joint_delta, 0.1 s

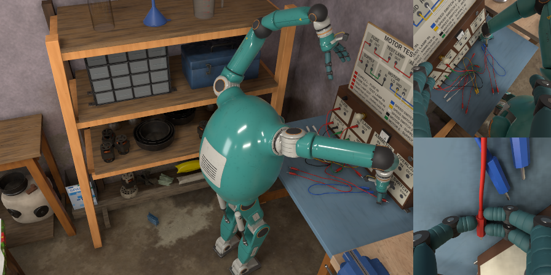R joints 97 87 -123 99 84 -43 9, 435 -490 1, 15 -15 -98, 89 46 7, 7, tips 0 -14 129, 12 10 130, -12 10 130. L joints 159 31 -75 65 -46 85 -79, 283 -174 612, 26 -46 -85, -93 -34 -11, 126, tips 0 75 145, 12 -74 147, -12 -74 147. Torso joints 475. Base. Camera -852 -961 1350, 41 63 -66, 84 -54 0

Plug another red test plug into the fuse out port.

R499500499500498500501493t500515491i500490495m500488494 L501500500499500501500500 B500500500
